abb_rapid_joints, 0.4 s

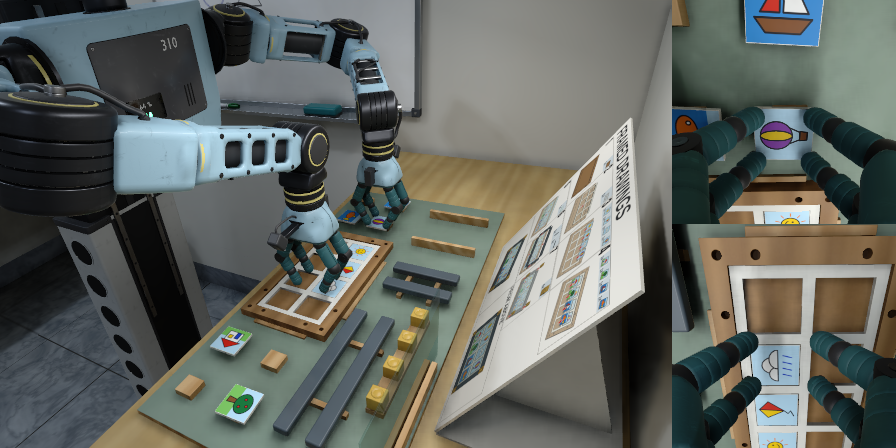R joints 90 20 -109 106 -96 72 87, 385 -16 59, 0 0 -100, -100 1 0, 34, tips 19 -25 131, 19 25 131, -19 25 131, -19 -25 131. L joints 69 62 -91 118 72 -78 -124, 394 229 37, 0 0 -100, 100 -3 0, 26, tips 19 21 131, 19 -21 131, -19 -21 131, -19 21 131. Torso joints 699. Base. Camera 720 -497 492, -44 74 -50, 88 47 -9
T_ROB_R: MoveAbsJ [89.6,19.8,-108.7,105.5,-95.9,71.7,87.0], vmax, fine, tool0;
T_ROB_R: g_MoveTo 34.2;
T_ROB_R: Set_thumb [18.7,-24.9,130.8];
T_ROB_R: Set_index [18.6,25.4,130.8];
T_ROB_R: Set_middle [-18.6,25.5,131.0];
T_ROB_R: Set_ring [-18.6,-25.1,130.9];
T_ROB_L: MoveAbsJ [69.1,61.8,-90.8,118.1,71.7,-78.2,-123.6], vmax, fine, tool0;
T_ROB_L: g_MoveTo 25.6;
T_ROB_L: Set_thumb [18.6,20.8,131.1];
T_ROB_L: Set_index [18.6,-21.0,131.4];
T_ROB_L: Set_middle [-18.6,-21.1,131.4];
T_ROB_L: Set_ring [-18.6,20.8,131.2];
Set_torso [698.9];
Set_base [0.0,0.0,0.0];

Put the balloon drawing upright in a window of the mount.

T_ROB_R: MoveAbsJ [97.5,48.4,-113.9,129.9,-98.1,72.7,80.5], vmax, fine, tool0;
T_ROB_R: g_MoveTo 34.3;
T_ROB_R: Set_thumb [18.7,-25.1,130.8];
T_ROB_R: Set_index [18.6,25.5,131.0];
T_ROB_R: Set_middle [-18.6,25.5,131.2];
T_ROB_R: Set_ring [-18.6,-25.5,131.0];
T_ROB_L: MoveAbsJ [71.2,56.9,-90.3,119.1,72.8,-81.2,-102.6], vmax, fine, tool0;
T_ROB_L: g_MoveTo 10.8;
T_ROB_L: Set_thumb [18.6,10.8,127.3];
T_ROB_L: Set_index [18.6,-5.1,125.5];
T_ROB_L: Set_middle [-18.6,-5.2,125.5];
T_ROB_L: Set_ring [-18.6,5.8,125.3];
Set_base [-0.2,-0.1,0.0];
